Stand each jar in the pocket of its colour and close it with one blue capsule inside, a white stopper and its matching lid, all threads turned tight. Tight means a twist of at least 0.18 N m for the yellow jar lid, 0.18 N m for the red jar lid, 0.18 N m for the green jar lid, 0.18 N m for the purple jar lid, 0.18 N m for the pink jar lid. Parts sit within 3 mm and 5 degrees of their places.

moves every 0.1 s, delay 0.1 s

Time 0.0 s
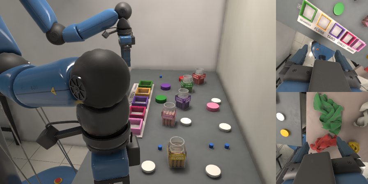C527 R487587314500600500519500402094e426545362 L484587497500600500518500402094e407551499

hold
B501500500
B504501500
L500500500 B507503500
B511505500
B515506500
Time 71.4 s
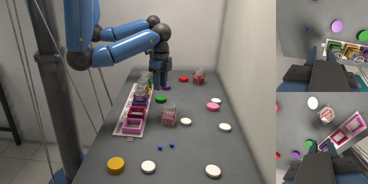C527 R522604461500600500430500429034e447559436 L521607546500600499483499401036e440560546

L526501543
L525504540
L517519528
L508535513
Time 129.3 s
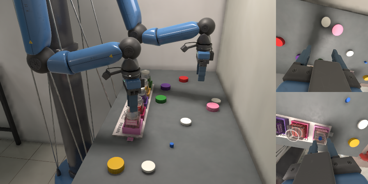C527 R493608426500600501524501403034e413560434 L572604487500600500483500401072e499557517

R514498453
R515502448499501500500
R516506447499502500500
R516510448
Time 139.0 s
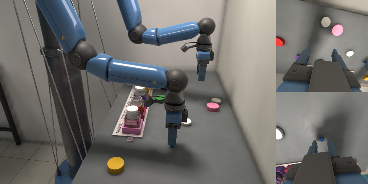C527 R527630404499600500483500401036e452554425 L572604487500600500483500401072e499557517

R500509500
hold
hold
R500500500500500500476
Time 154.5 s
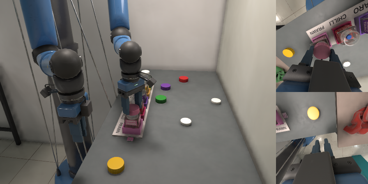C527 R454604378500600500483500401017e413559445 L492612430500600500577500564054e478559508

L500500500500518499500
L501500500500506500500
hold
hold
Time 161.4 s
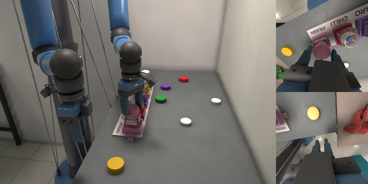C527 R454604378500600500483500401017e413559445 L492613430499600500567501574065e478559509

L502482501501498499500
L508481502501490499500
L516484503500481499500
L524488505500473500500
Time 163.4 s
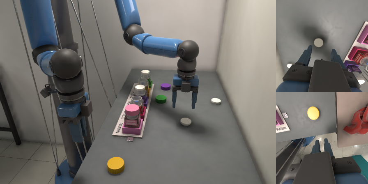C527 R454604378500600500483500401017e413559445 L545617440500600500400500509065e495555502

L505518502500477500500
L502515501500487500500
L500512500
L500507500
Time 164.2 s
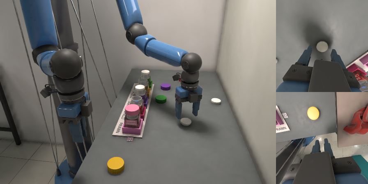C527 R454604378500600500483500401017e413559445 L548627440500600500403500474065e497554500

L499511500
L499520500
L500517499
L501510499
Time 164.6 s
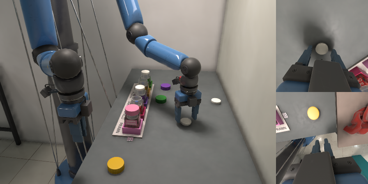C527 R454604378500600500483500401017e413559445 L548633440500600500403500474065e498553499

L500504500
hold
L499500500500500500464
hold
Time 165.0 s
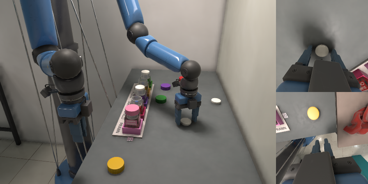C527 R454604378500600500483500401017e413559445 L548635440500600500403500474065e499553499

hold
hold
hold
hold
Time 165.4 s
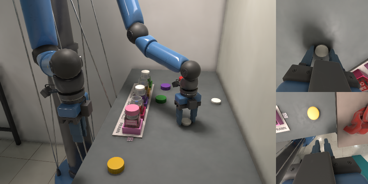C527 R454604378500600500483500401017e413559445 L548635440500600500403500474046e499553499

L500499501
hold
hold
L500500500
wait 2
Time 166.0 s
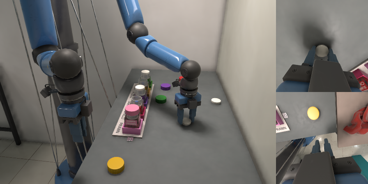C527 R454604378500600500483500401017e413559445 L548635440500600500403500474043e499553499

L500496500
L499490500
L496478501500498500500
L492467502500495500500
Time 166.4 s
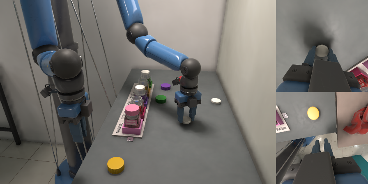C527 R455604378500600500483500401017e413559445 L547631440500600500404500474043e498553499

L484461504500493500500
L475461506500492500500
L467465508500492500500
L461470509500492501500
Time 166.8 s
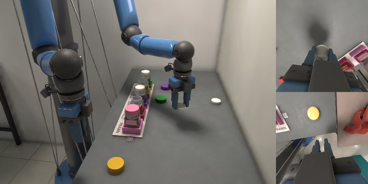C527 R454604378500600500483500401017e413559445 L539615442501600500407501464043e492556505

L457476509500491501500
L455482510501491501500
L453487511501492501500
L452492511500492500500
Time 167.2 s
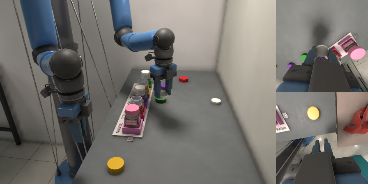C527 R454604378500600500483500401017e413559445 L521605447500600500412500452043e482559514

L453497510500491500500
L456501510500491501500
L463504509500493501500
L472507507500495501500
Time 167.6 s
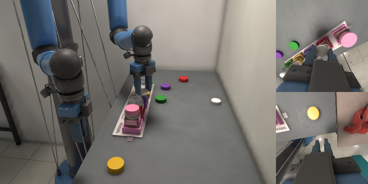C527 R454604378500600500483500401017e413559445 L501604452501600500419501441043e476560525

L485510503500497501500
L495511501
L500507500
L500503500
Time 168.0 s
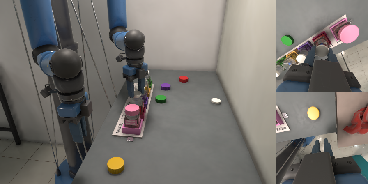C527 R454604378500600500483500401017e413559445 L496608454500600500421500438043e474560530

L500501499
hold
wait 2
L500503500
L500506500
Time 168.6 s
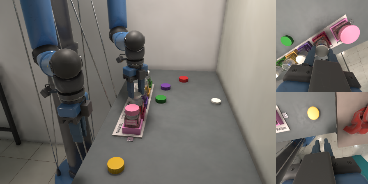C527 R454604378500600500483500401017e413559445 L496609454500600500421500439043e474560530

L500508500
L500508500
L500507500
L500508500
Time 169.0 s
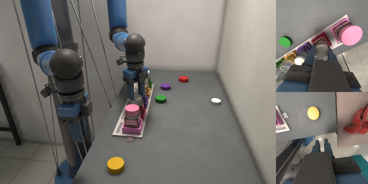C527 R454604378500600500483500401017e413559445 L496611454500600500421500439043e474560530

hold
hold
hold
L500503500
L500501500500500500517
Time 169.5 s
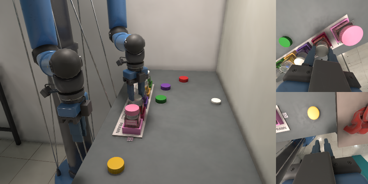C527 R454604379500600500483500401017e413559445 L496612454500600500421500439043e474560530

L500500500
hold
hold
hold
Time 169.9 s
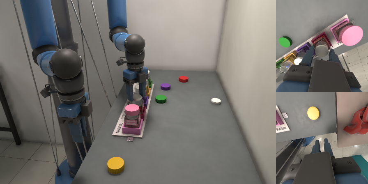C527 R454604378500600500483500401017e413560445 L496612454500600500421500439059e474560530

hold
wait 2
L500495500
L502489501500500500504
L513483505500498500500
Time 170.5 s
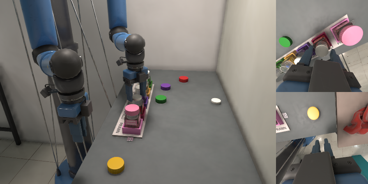C527 R454604378500600500483500401017e413559445 L496611454500600500421500439060e474560530

L526480509500497500500
L539483513500496500500
L548488516500495500500
L551494518500495500500
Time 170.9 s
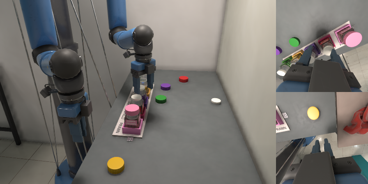C527 R454604378500600500483500401017e413559445 L506603457500600500424500435064e474560528

L552498518501495499500
L552501518501495499500
L552502517500495499500
L552504517500495499500
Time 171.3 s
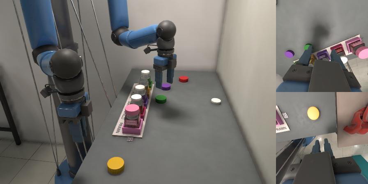C527 R454604378500600500483500401017e413559445 L529602464500600500429500430064e478560523

L552505518501495500500
L552507518501494500500
L552508517500494499500
L551510517500495499500
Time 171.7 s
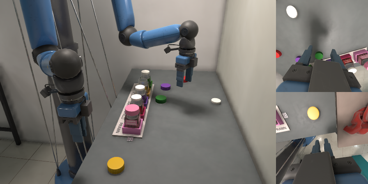C527 R454604378500600500483500401017e413559445 L552604471499600500435499424064e489559517

L551512517501495499500
L550515516501495499500
L548518516500495499500
L544522515500495499500
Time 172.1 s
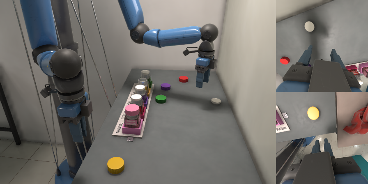C527 R454604378500600500483500401017e413559445 L575609477500600500441500419064e503555513

L539526512500495499500
L528527508500495499500
L517526505
L507521502500498500500
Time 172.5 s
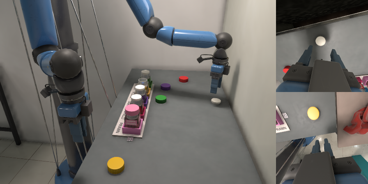C527 R455604378500600500483500401017e413559445 L592620483500600500447500415064e518548511

L501514500
L500507500500500499500
L499503500
hold
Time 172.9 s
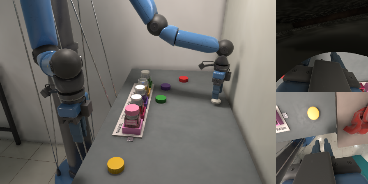C527 R454604378500600500483500401017e413559445 L594627483500600500449500414064e522546510

L500501500
hold
hold
L500510499
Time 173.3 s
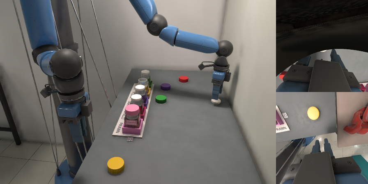C527 R454604378500600500483500401017e413559445 L594627483500600500448500414064e521546510

L500520499
L500518499
L500510500
L500504500
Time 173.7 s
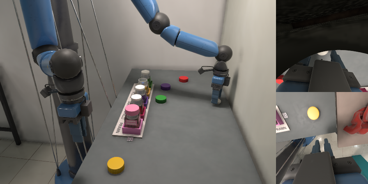C527 R454604378500600500483500401017e413559445 L594633483500600500448500414064e524544508

hold
hold
L499500500500500500466
hold
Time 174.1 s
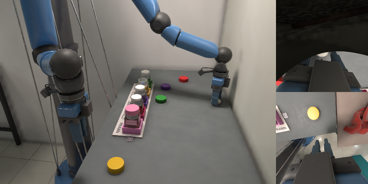C527 R454604378500600500483500401017e413559445 L594634483500600500448500414064e525543508

hold
hold
hold
hold
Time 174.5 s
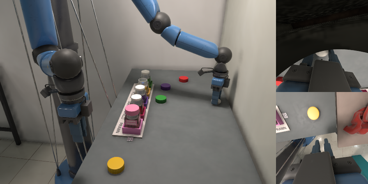C527 R454604378500600500483500401017e413559445 L593635483500600500448500414044e525543508

hold
hold
L500496500
L500490500
L495478501500499500500
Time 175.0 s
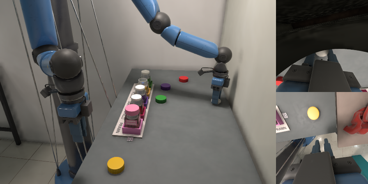C527 R454604378500600500483500401017e413559445 L593634483500600500448500414043e524544508

L487468503500497500500
L476465505500496500500
L466466506500495500500
L459470507500494501500
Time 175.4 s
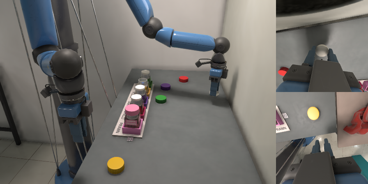C527 R455604378500600500483500401017e413559445 L588622484501600500452500412043e514551512

L456475507500494501500
L454480508500495501500
L452484509500495501500
L451487509500494501500
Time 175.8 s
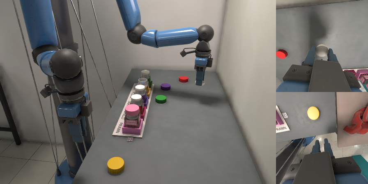C527 R454604378500600500483500401017e413559445 L570610488501600500459500409043e496558518

L450489509501494501500
L450491509501495500500
L450493509500495500500
L449495509500494501500
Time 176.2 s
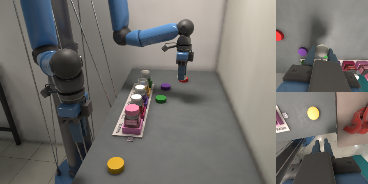C527 R454604378500600500483500401017e413559445 L548605492501600500467501406043e477560526

L449497509500494501500
L450499509500495501500
L451500509500495500500
L453501508500495500500
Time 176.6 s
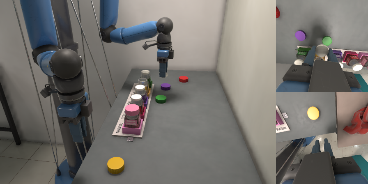C527 R454604378500600500483500401017e413559445 L526604497500600500475501403043e458558537

L456502508499495501500
L463504507499495501500
L471506505500496500500
L484509502
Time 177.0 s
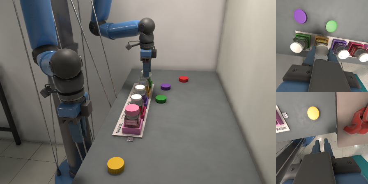C527 R454604378500600500483500401017e413559445 L507604501500600500483500402043e445552550

L495511501
L500508500
hold
hold
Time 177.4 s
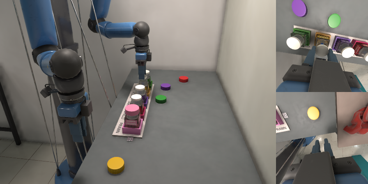C527 R454604378500600500483500401017e413559445 L503608502500600500484500401043e443550555

L500500500
hold
hold
L501503500
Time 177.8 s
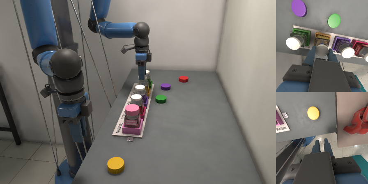C527 R454604378500600500483500401017e413559445 L503609502500600500484500401043e443550555

L501506500
L500508500
L500508500
L500508500
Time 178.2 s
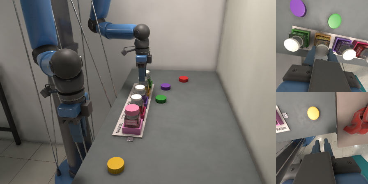C527 R454604378500600500483500401017e413559445 L504611502500600500484500401043e443550555

L500508500
hold
hold
hold
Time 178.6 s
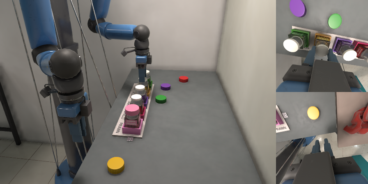C527 R454604378500600500483500401017e413559445 L504612502501600500484500401043e443550554

L500504500
L500501500500500501517
L500500500
hold
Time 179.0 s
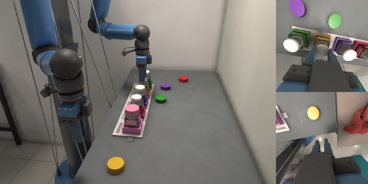C527 R454604378500600500483500401017e413560445 L504612502500600500484500401043e443550554

L499500500
hold
hold
hold
